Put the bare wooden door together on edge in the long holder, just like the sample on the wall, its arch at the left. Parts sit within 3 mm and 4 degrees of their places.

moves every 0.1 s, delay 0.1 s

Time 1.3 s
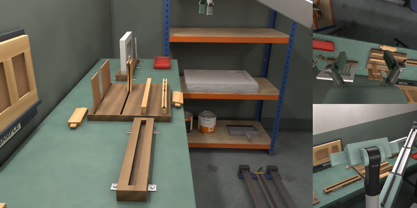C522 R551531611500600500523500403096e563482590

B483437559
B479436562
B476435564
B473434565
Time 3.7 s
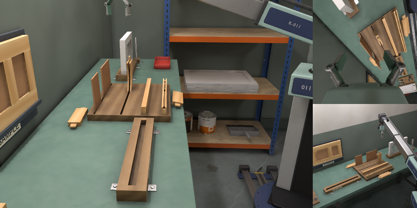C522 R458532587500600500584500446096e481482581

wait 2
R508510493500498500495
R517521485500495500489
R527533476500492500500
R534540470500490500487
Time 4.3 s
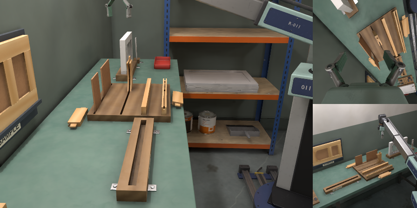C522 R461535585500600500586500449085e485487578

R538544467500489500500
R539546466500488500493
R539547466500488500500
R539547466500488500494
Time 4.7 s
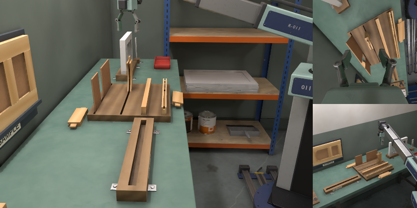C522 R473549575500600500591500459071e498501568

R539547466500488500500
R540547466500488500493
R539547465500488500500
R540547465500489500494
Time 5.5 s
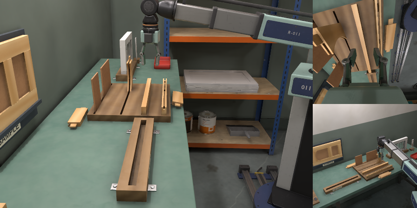C522 R498580553500600500599500485044e524528548

R534541470499490500500
R529533476500492500500
R519522484500494500500
hold
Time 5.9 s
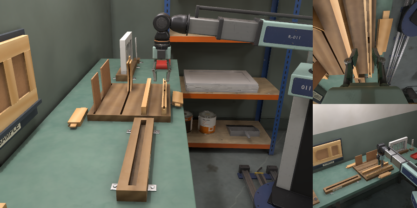C522 R508593543500600500600500496040e534538541

hold
hold
hold
hold
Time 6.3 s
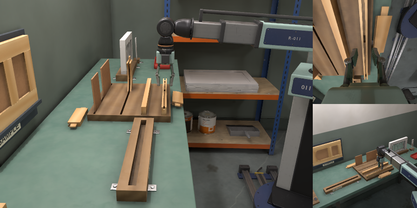C522 R510594542500600500600500498040e535539540

hold
R500509498500501499500
R500518496
R499524495
R499523496
R499521497
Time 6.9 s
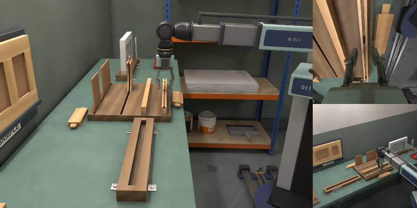C522 R510600541501600500600499497040e535544539

R500517498
R500511499
hold
R500503500
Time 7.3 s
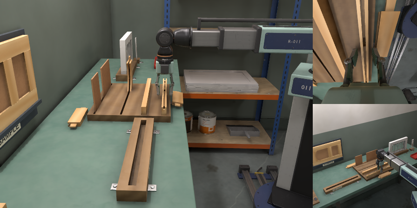C522 R510605540501600500600499497040e534548539

R500501500500500500460
hold
hold
hold
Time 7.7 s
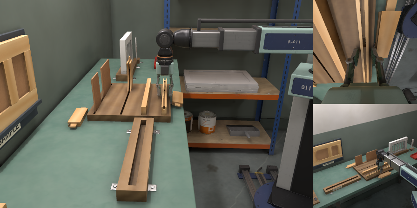C522 R510605540500600500600500497017e534548539

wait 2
R500499500
R500494500
R500488500
R500481500
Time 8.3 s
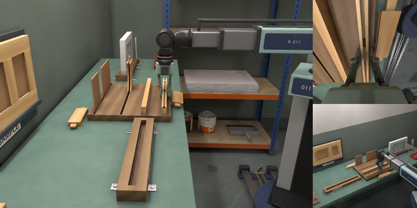C522 R510604540501600500600499497017e534547539

R500477500
R500474500
R500475500
R500482500
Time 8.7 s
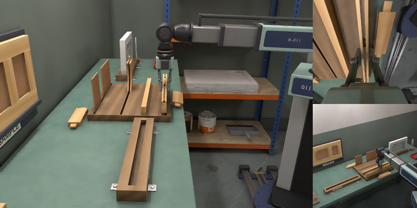C522 R510597540500600500600500497017e534541539

hold
hold
hold
hold
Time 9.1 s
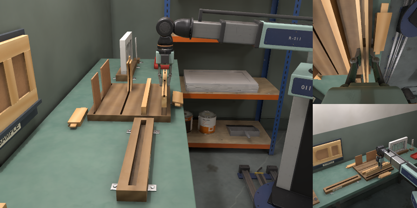C522 R510594540501600500600499497017e534538539

R497498486500500499500
R494496470
R490494452500500498500
R488493442500500497500
R486492435500500497500
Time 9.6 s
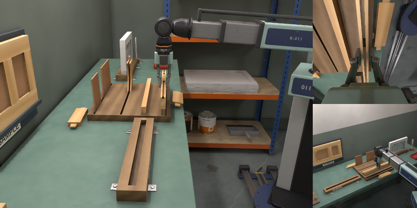C522 R508593531502600500600498497017e531537528

R485492432499500497500
R485491431499500497500
R486491431499500496500
R486491431500500496500
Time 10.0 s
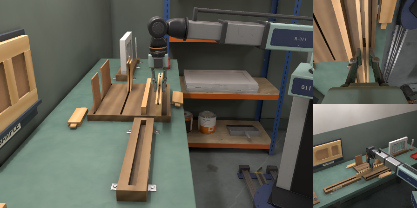C522 R503590509506600500600494497017e524535510

R486492431
R485492432500500497500
R485492432500500497500
R485493431499500496500
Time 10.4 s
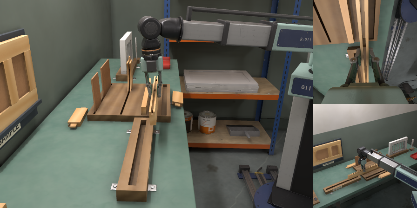C522 R499588487509600501600491496017e517533490

R486494431
R486498431500500497500
R486502431500499497500
R486508431500499496500
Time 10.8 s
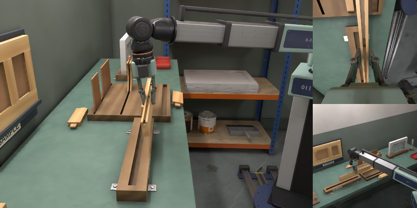C522 R494586465513599501599487496017e510532470

R486512433
R487515438500500497500
R488517446
R491520461499500498500
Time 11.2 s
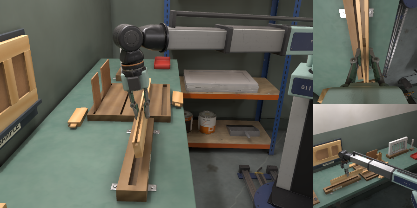C522 R490590444516599501599484497017e503536452

R495521476
R498516488
hold
hold
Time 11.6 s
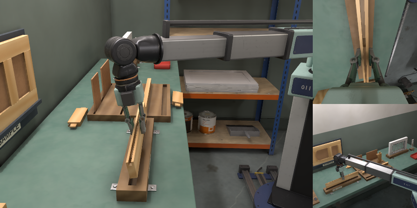C522 R488596436518598501598482497017e501541446

hold
hold
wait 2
R499503500501500500500
R499506500
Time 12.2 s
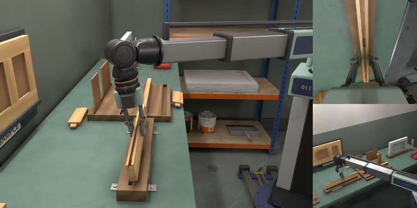C522 R488597436518598501598482497017e501542446

R499507500
R500507500
R500504498
R500502497
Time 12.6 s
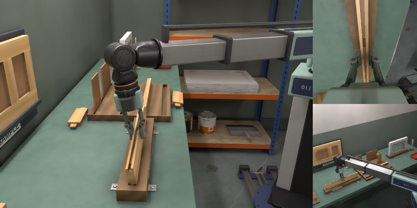C522 R488600436518598501598482497017e500544446

R500501497
R500502498499500500500
R499502499
R498502499
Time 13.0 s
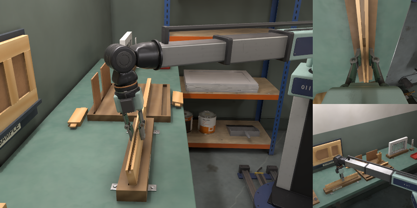C522 R488600436518598501598482497017e500544446

R497501499
R497501499
R497501499
R498502500499501502500
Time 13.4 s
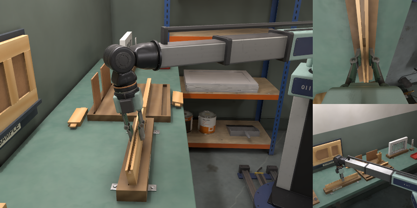C522 R488600436518598501598482497017e500545446

R500504499500500506500
R502505499500500510500
R504508499500500513500
R504509499501500514500
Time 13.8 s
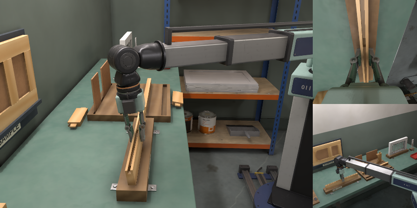C522 R488602436510599500599490497017e505545447

R504509499500500511500
R502508499
R501507499500500504500
R501506499
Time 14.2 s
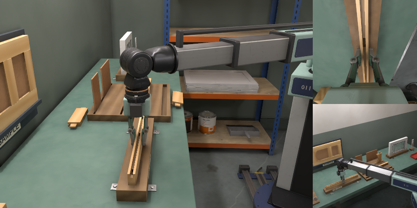C522 R489604436501600500600499497017e511547447

hold
R500502499500500500500
hold
hold
R500501499500500500519
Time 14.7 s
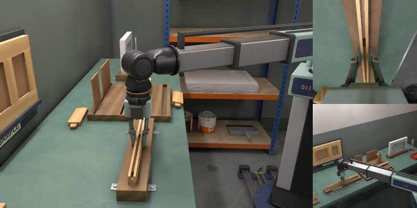C522 R489605436500600501600500497017e511548446

hold
hold
hold
R500500501
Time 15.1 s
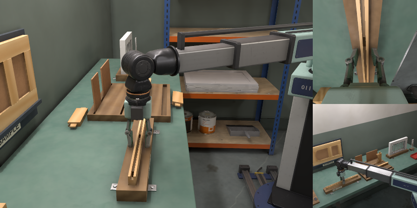C522 R489605435500600501600500497037e512548446

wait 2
R499486501499500500500
R496471501
R485456501
R472450502499500500500
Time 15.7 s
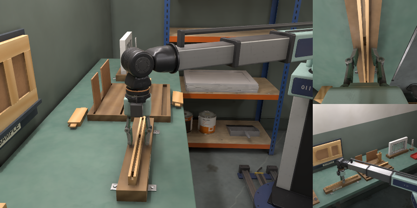C522 R488600436500600500600500497037e510542447

R459451506498500499500
R450457513497499499506
R445469524495499500500
R442480534493499500511
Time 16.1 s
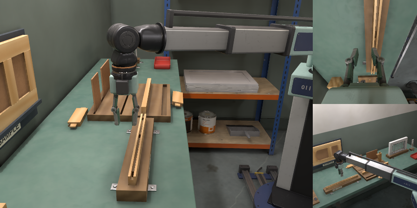C522 R476585438500600498600500497039e496530451

R443490542492499500500
R443496546491499500505
R444499548490499500500
R445500548490499501505
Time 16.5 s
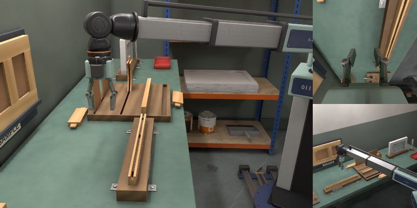C522 R457582451501599489600499499053e478528467

R445501549490499501500
R446502549489499501506
R449509551489499500500
R454518552488499500500
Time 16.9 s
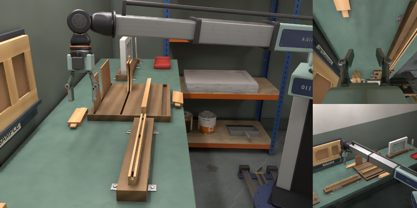C522 R440582466501597478600499500064e462529487

R465531551488499500500
R476541548488499501500
R488545540489500501500
R496541531492500501500
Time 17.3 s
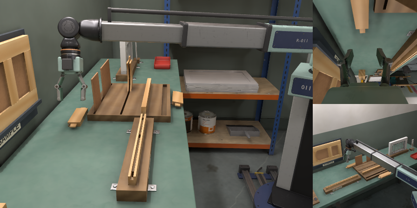C522 R429592482501594465600499501064e452541507

R500528519495500500500
R501515509
R501506503499500500500
hold
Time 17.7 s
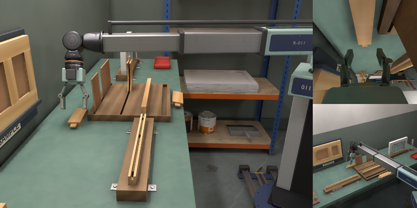C522 R428601488501591459600500501064e453549513

hold
hold
hold
R499510500
R499520499
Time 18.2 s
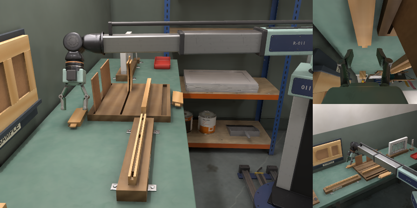C522 R428601488501591459600500501064e453549513

R499527499
R499527499
R500523500
R500520500
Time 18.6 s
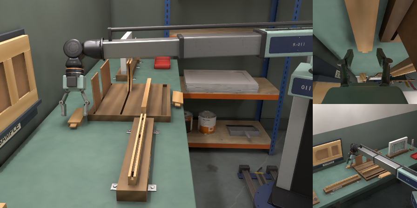C522 R428609488501591459600500501064e452557513

R500513500
hold
hold
R500501500501500500460
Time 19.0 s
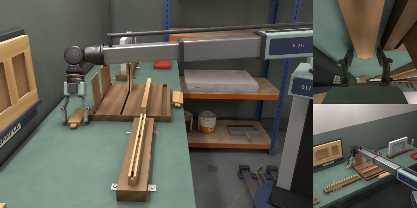C522 R428613488501591459600500501064e452560513

R500500500501500500460
R500500500500500500460
R500500500500500500460
R500500500500500500490
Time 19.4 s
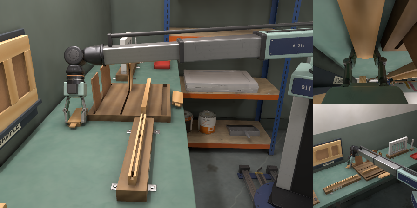C522 R428613488501591460600500501044e452560513

R500500500500500500490
R500499500500500500490
R500494500
R500488500
R500481500
R500477500
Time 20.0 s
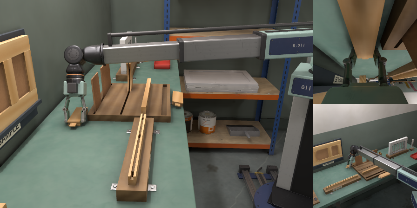C522 R428611488501591460600500501044e452557513

R500475500
R500476500
R500482500
hold
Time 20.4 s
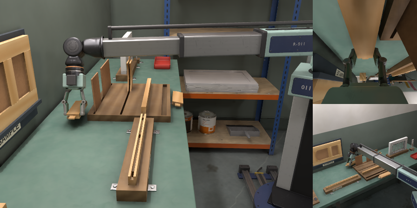C522 R428604488501592460600500501044e452550513

hold
hold
hold
R501488499504496505500
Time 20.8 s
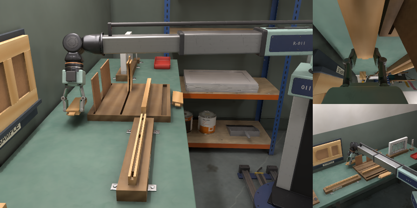C522 R428602488501592460600500501044e452549513

R502474498509491510500
R505458496516485516500
R508449495521480520500
R514447494525477523500
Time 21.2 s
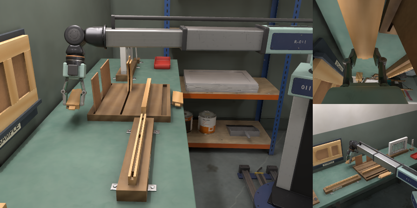C522 R429591487492596472598513516044e458538506

R521452494526475525500
R529462492527475526500
R537473491527475526500
R547485490527475526500
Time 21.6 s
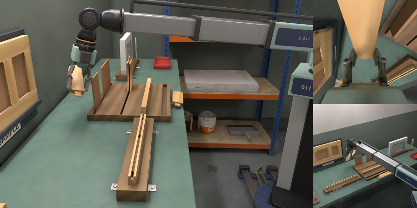C522 R437578485469595495583529547044e479527492

R555495489527474526500
R562503489527474526500
R566509489526474526500
R568512488526475526500
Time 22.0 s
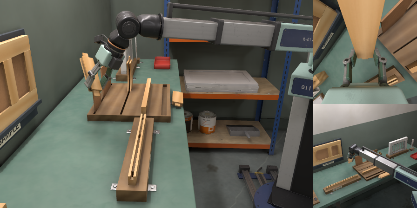C522 R455578481443582508556531577044e512533483

R569513488526475526500
R569513487526475526500
R568513487526475525500
R562513488523477522500
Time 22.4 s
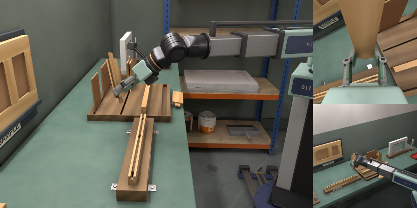C522 R477582478420559510524518595044e546549481

R554513489520480519500
R539517491514485513500
R525520494509491508500
R512516497505495504500
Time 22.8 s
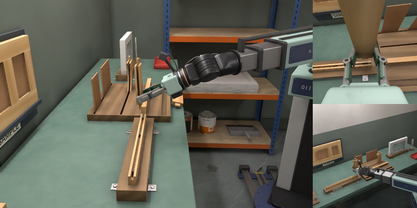C522 R492587475409542503504502600044e566560483

R505510499502498502500
hold
hold
R500500500
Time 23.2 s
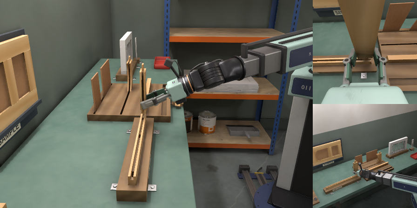C522 R493590475409541502503500600044e568563483

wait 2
R500505500
R499510500
R499513500
R499514500
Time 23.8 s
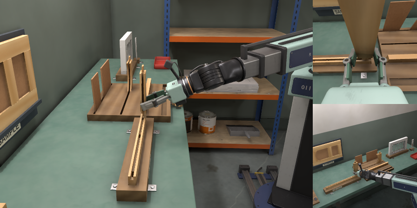C522 R493592475409541502503500600044e567565483

R500513500
R500513500
R500511500
R500510501
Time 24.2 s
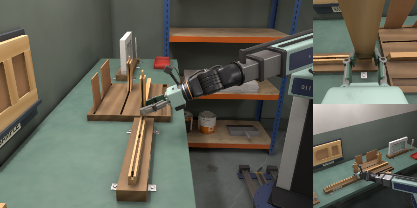C522 R493596475409541502503500600044e567569483

R500507500
hold
hold
hold
